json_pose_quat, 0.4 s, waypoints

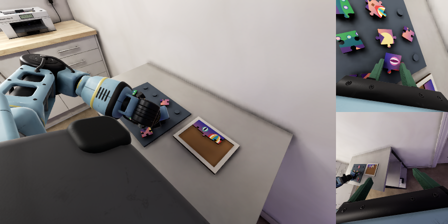R 360 -377 356, 62 46 -63, 31 -89 -34, 110. L 442 380 39, 52 33 -79, 78 -57 27, 43. Base. Head 44 45. Camera 169 57 502, 51 49 -71, 70 -72 0
{"right": {"position": [0.360, -0.377, 0.356], "rotation": [0.223, -0.900, -0.082, -0.364], "gripper": 0.110}, "left": {"position": [0.442, 0.380, 0.039], "rotation": [0.019, -0.823, -0.465, -0.325], "gripper": 0.043}, "base": [0.000, 0.000, 0.000], "head": [0.769, 0.784]}

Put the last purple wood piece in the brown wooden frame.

{"left": {"position": [0.443, 0.379, 0.052], "rotation": [0.017, -0.827, -0.458, -0.326], "gripper": 0.035}}
